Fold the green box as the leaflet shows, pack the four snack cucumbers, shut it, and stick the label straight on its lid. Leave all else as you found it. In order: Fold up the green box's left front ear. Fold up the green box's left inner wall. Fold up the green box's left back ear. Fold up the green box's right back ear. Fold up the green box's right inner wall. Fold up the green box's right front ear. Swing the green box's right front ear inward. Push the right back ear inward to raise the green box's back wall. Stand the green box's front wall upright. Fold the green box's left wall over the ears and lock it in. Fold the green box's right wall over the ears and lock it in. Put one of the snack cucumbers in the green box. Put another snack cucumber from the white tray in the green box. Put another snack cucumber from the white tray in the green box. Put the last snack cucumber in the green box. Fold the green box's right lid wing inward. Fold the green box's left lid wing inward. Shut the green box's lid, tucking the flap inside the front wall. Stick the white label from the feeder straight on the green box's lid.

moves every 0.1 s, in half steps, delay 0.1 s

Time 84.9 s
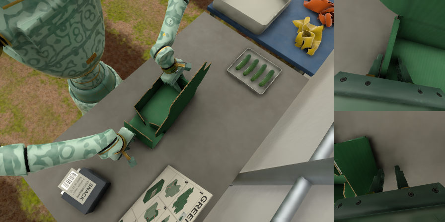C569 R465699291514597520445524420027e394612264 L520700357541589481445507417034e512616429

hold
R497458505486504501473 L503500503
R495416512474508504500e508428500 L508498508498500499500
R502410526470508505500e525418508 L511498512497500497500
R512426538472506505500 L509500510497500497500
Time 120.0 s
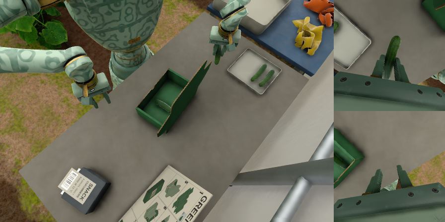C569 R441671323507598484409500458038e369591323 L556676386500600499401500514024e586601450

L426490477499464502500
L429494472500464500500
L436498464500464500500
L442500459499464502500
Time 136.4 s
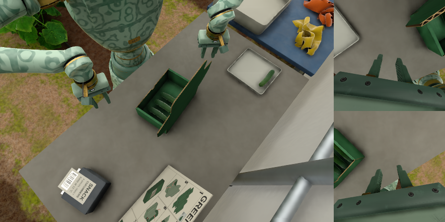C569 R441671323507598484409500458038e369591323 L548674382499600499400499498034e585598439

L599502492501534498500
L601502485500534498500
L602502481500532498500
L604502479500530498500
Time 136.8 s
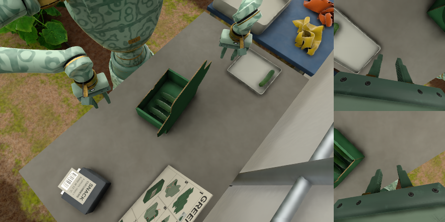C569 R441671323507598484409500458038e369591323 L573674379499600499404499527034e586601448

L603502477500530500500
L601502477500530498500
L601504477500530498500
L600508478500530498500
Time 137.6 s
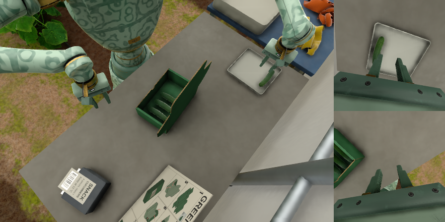C569 R441671323507598484409500458038e369591323 L616684370498600500424498565034e584610432

L548532486499514496500
L515510492
hold
hold
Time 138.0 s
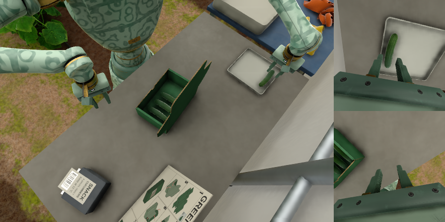C569 R441671323507598484409500458038e369591323 L622688369499600500428500569034e581614426

hold
hold
hold
L498500499
hold
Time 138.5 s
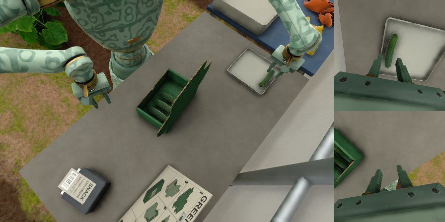C569 R441671323507598484409500458038e369591323 L622689369499600499428500569034e581614426

hold
hold
L498526507
L495552512500498500500
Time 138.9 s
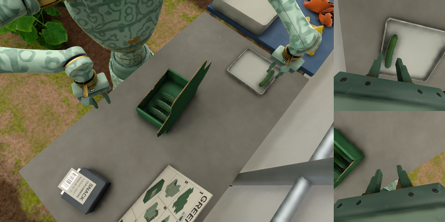C569 R441671323507598484409500458038e369591323 L622689368500600499428500569034e581614425

L496562509
L499552502
L500530500
hold
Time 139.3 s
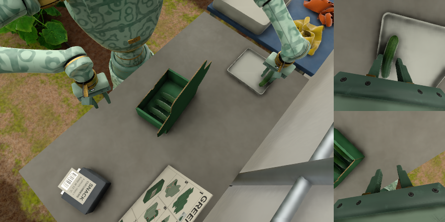C569 R441671323507598484409500458038e369591323 L621702370499600500427500568034e579622423

L500500502
hold
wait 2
L498498500500500500496
hold
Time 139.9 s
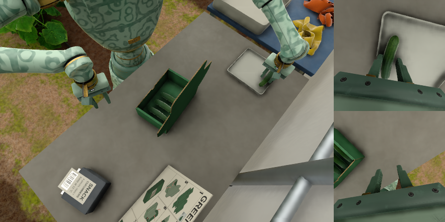C569 R441671323507598484409500458038e369591323 L621702370499600500427500569034e579622423

L500498500500500500496
L500498500500500500496
hold
L500500502500500500496
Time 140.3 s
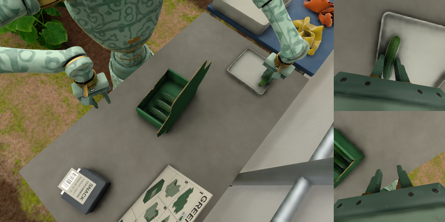C569 R441671323507598484409500458038e369591323 L621702370499600500427500569026e579622423

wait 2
L498500500500500500496
L498500500500500500496
L500500500500500500505
hold
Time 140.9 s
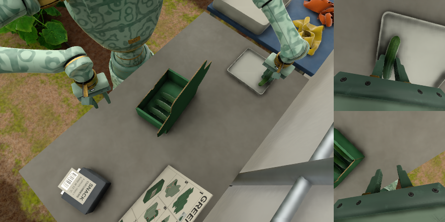C569 R441671323507598484409500458038e369591323 L621702370499600500427500568024e579622423

L496482501
L492452502500498500500
L479426505500492500500
L457418511498486500500e527440559
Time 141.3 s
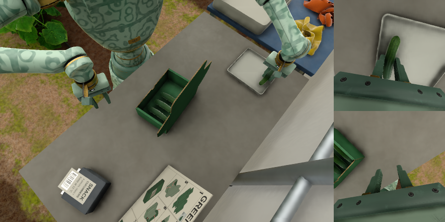C569 R441671323507598484409500458038e369591323 L620695370500600500426500567024e582616429

L436428516500482500500e522446563
L418448518500478502500e515460554
L410466518500474502500e509470545
L402480520501472504500e506478540
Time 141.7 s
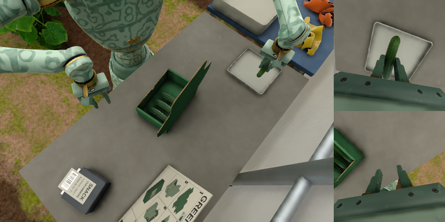C569 R441671323507598484409500458038e369591323 L605681373501600499417501556024e586606442

L398486521500472502500
L398488521500472502500
L396488521500470502500
L396488521500470502500
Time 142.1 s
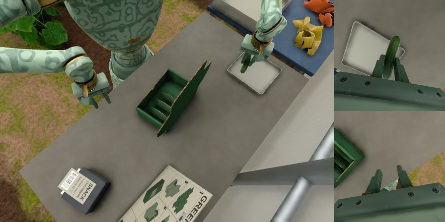C569 R441671323507598484409500458038e369591323 L586679376500600499408501540024e586604447

L398488519500470502500
L397488517500470502500
L396490513500468502500
L397490507500466502500e493480456
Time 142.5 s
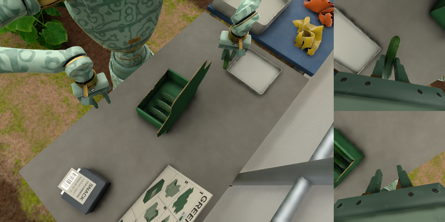C569 R441671323507598484409500458038e369591323 L561676381500600499401501515024e586601446

L401492500500464502500e490476443
L411494489500464502500
L422498478500464502500
L434498465500464502500
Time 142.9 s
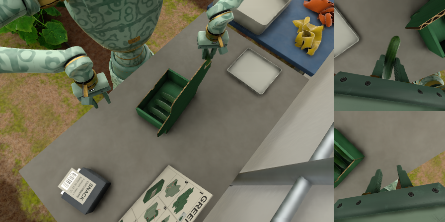C569 R441671323507598484409500458038e370591323 L543674380500600499400500491024e584597436

L442500459499464502500
L446502456498464500500
L447504453498464500500
L449504453498464500500
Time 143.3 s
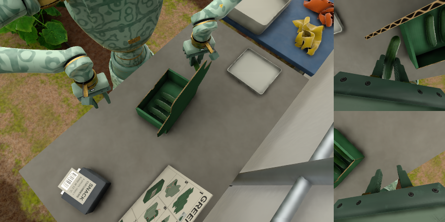C569 R441671323507598484409500458038e370591323 L528675370500600500408500461024e577594415

L456506453500464500500
L460510454500464502500
L464514455499464502500
L467516457498464500500
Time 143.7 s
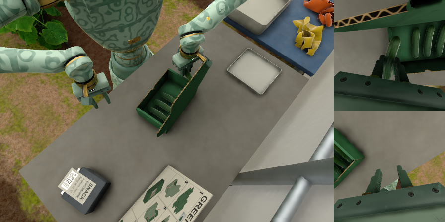C569 R441671323507598484409500458038e370591323 L520677361500600500420500440024e570594405

L472532460498466500500
L478556468498468500500
L487576481498478500500
L498584490498490500500
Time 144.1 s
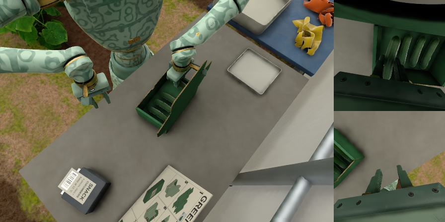C569 R441671323507598484409500458038e370591323 L513687351499600500441499420024e562601394

L501572498
L502552501
L500530502
hold
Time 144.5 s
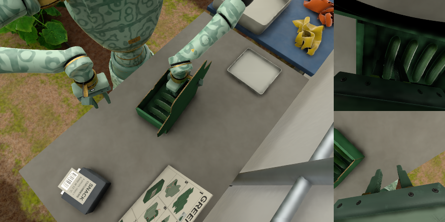C569 R441671323507598484409500458038e369591323 L513700350499600499443499418024e560609393

hold
hold
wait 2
L502498501
hold
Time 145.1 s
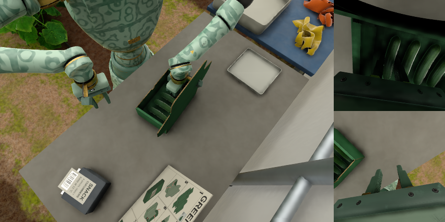C569 R441671323507598484409500458038e369591323 L513701351499600499442499418024e560610393

hold
L499500502
hold
L499498502500500500514
hold
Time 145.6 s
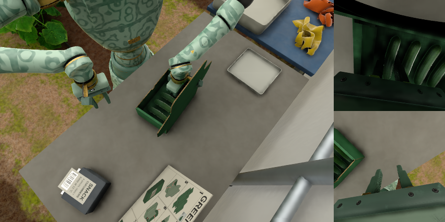C569 R441671323507598484409500458038e369591323 L513701351499600499442499418025e560610393

L500498500
L500500500
L500494500
L499462502
L499428502500498500500
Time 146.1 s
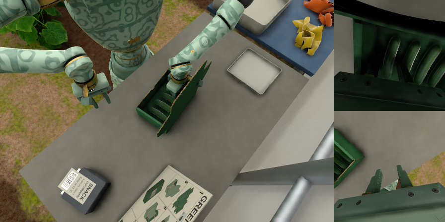C569 R441671323507598484409500458038e369591323 L513700351499600499442499418038e561607394

L495412505500496500500
L494414510500492502500
L501430520499486504500
L508450533499480506500
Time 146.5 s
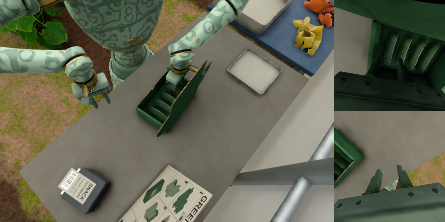C569 R441671323507598484409500458038e369591323 L512684352498600499445498417038e563597396

L516466541498474509500
L521478542498472509500
L518490541498470509500
L515498535498472509500
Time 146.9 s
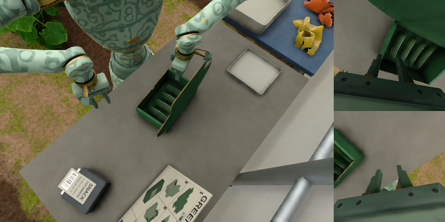C569 R441671323507598484409500458038e369591323 L516675360493600496461494408038e570591405

L510502522499484504500
hold
L500500500
hold
